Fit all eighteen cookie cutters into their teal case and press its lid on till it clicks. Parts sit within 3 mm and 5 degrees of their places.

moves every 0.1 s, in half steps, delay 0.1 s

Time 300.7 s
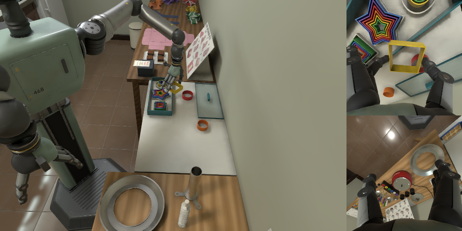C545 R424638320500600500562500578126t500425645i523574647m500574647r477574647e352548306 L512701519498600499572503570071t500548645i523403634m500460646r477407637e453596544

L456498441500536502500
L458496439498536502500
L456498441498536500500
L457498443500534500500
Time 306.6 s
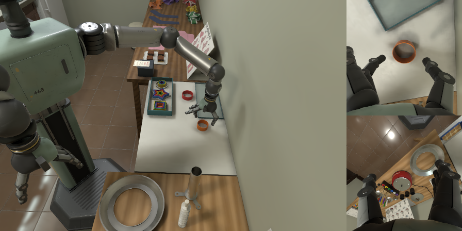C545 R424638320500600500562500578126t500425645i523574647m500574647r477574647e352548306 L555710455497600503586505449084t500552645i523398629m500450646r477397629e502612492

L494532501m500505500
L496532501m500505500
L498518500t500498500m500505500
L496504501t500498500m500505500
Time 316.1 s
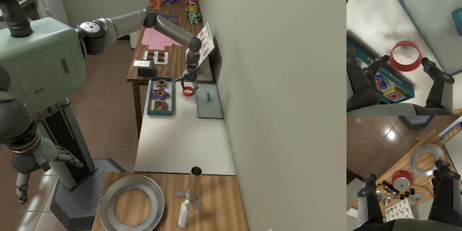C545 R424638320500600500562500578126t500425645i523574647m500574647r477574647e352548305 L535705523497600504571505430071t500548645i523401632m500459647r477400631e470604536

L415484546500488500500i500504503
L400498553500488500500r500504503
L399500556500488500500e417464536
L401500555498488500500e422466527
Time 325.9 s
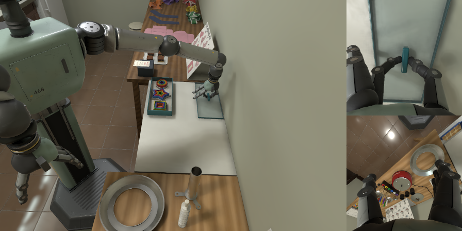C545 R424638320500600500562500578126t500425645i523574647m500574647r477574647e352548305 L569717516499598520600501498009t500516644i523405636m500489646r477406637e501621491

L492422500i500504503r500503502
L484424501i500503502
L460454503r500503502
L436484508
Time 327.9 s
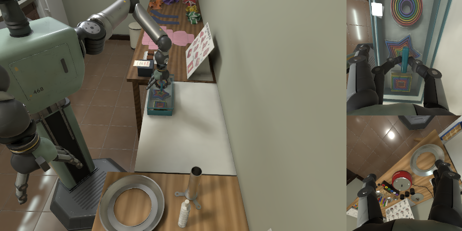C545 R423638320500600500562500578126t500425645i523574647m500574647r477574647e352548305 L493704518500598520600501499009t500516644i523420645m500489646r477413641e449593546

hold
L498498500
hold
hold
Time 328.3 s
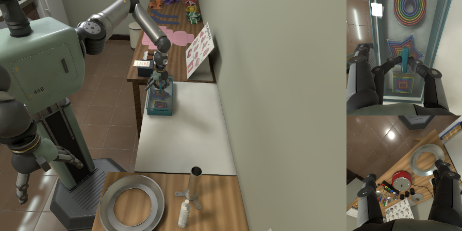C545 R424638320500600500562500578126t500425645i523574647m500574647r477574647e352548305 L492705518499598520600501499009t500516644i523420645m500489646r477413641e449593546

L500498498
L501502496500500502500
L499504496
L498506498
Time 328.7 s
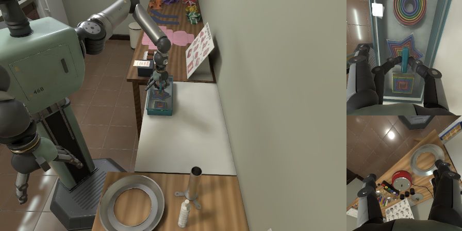C545 R424638320500600500562500578126t500425645i523574647m500574647r477574647e352548305 L492705518498598520600502499009t500516644i523420645m500489646r477413641e450593545

L498506498
L498506500
L496506501
L496506501
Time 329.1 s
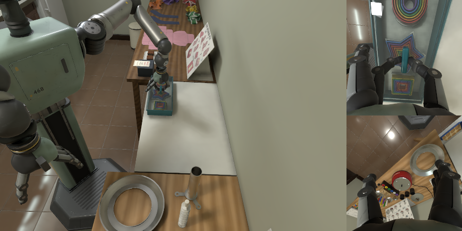C545 R424638320500600500562500578126t500425645i523574647m500574647r477574647e352548305 L492707518498598520600502499009t500516644i523420645m500489646r477413641e452594545

L498504500
hold
hold
L496496499
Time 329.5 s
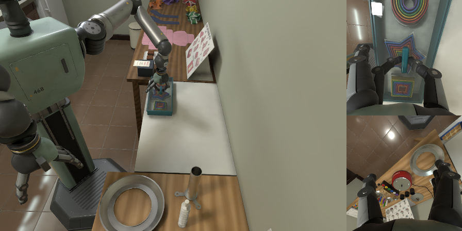C545 R424638320500600500562500578126t500425645i523574647m500574647r477574647e352548305 L492709518498598520600502499009t500516644i523420645m500489646r477413641e452594545

hold
hold
L496506499
L496514499
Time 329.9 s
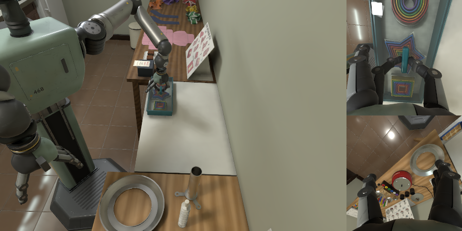C545 R424638320500600500562500578126t500425645i523574647m500574647r477574647e352548305 L492709518498598520600502499009t500516644i523420645m500489646r477413641e452594545

L496518499
L496524499
L496528499
L496534499
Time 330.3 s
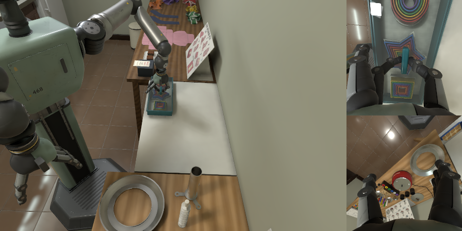C545 R423638320500600500562500578126t500425645i523574647m500574647r477574647e352548305 L492710518499598521600501499008t500515643i523420645m500489645r477413641e454594544

L494536499
L494538499499500504500
hold
hold
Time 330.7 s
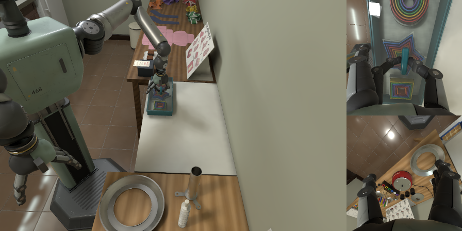C545 R423638320500600500562500578126t500425645i523574647m500574647r477574647e353548305 L493710518501598521600500500009t500515642i523420645m500488644r477413641e454594544

hold
L494520499
L494502499e500506500
L494494499e494506503
L496488499
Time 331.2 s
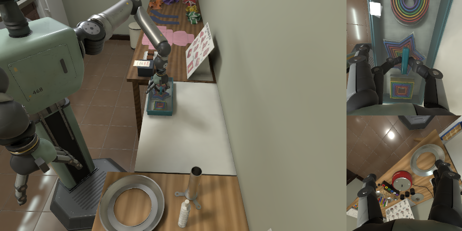C545 R423638320500600500562500578126t500425645i523574647m500574647r477574647e352549305 L492710518499598521600501499009t500516643i523420645m500489645r477413641e453594544

L494486499
L496486499
hold
hold
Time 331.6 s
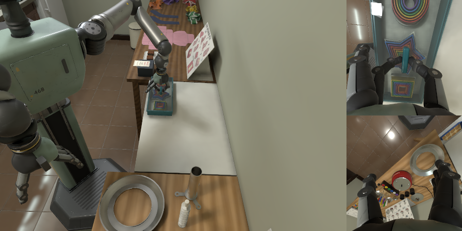C545 R424638320500600500562500578126t500425645i523574647m500574647r477574647e352548305 L492709518498598520600502499009t500517644i523420645m500490646r477413641e452595545

hold
L496496499t500491497m500510496
L496498499t500497499m500504499
Lt500501500m500499500
hold
Lt500501500m500499500
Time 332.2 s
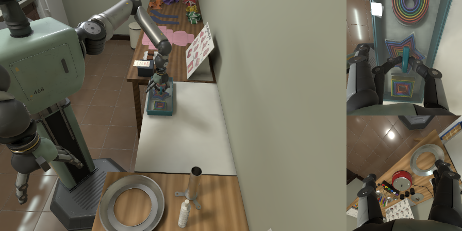C545 R424638320500600500562500578126t500425645i523574647m500574647r477574647e352548305 L492709518498598521600502499012t500518645i523420645m500489646r477413641e452594545

Lm500499500
L498500500t500502500m500497500
Lt500507499i500492496m500491500r500495497
Lt500512499i500487493m500487500r500492494
L498494498t500512500i500488493m500485501
L498468498t500512500i500487490m500486500r500492494
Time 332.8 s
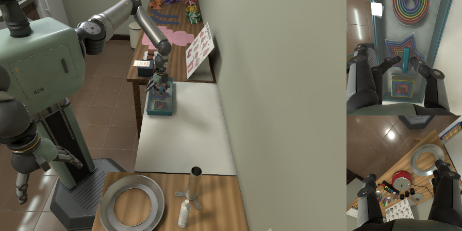C545 R424638320500600500562500578126t500425645i523574647m500574647r477574647e352548305 L492709518498598521600502499025t500524645i523413641m500482646r477409639e452594545

L502442500t500512500i500490492m500487500r500491493e484478503
L521422502t500510500i500492493m500489500r500493494e491462498
L541412502i500494495e510452486
L555408500t500503500r500498498e517450483
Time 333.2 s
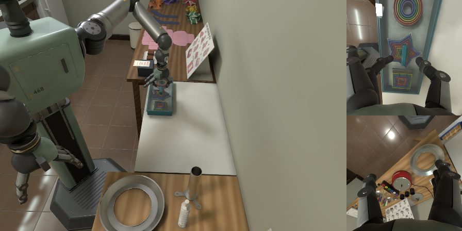C545 R424638320500600500562500578126t500425645i523574647m500574647r477574647e352548305 L494698518498598520600502499053t500537645i523401632m500466646r477399631e450590545

L553416498r500496497e521456480
L530450498e514474487
L508480500r500497498
hold
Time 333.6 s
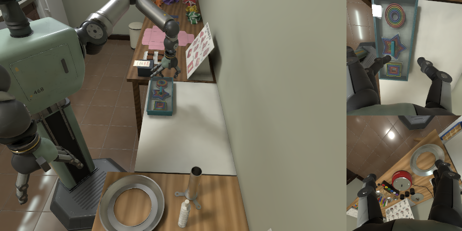C545 R424638320499600500562500578126t500425645i523574647m500574647r477574647e352548305 L504681517498598520600502499059t500540645i523397629m500463646r477398630e453580542

hold
hold
hold
L500500498
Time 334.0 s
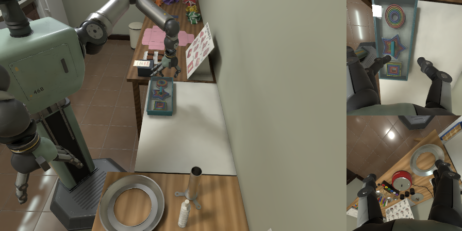C545 R424638320500600500562500578126t500425645i523574647m500574647r477574647e352548305 L504681518498598520600502499059t500540645i523397629m500462646r477398630e452580541

L500502500
hold
L498498500
hold
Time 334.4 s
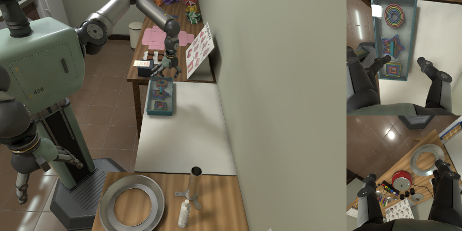C545 R424638320500600500562500578126t500425645i523574647m500574647r477574647e352548305 L505682518498598520600502499059t500540645i523397629m500462646r477398630e453581541

hold
hold
hold
hold
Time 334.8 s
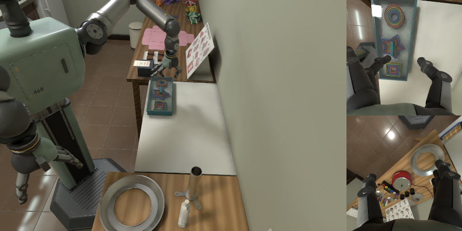C545 R424638320500600500562500578126t500425645i523574647m500574647r477574647e352548305 L505681518498598520600502499059t500540645i523397629m500462646r477398630e453581541

hold
hold
hold
hold
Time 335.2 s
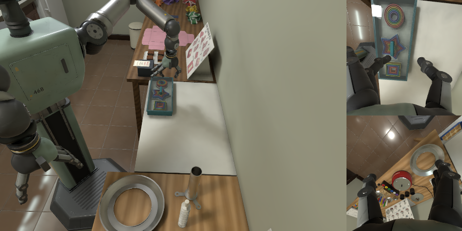C545 R424638320500600500562500578126t500425645i523574647m500574647r477574647e352548305 L505681518498598520600502499059t500540645i523397629m500462646r477398630e453581541

done
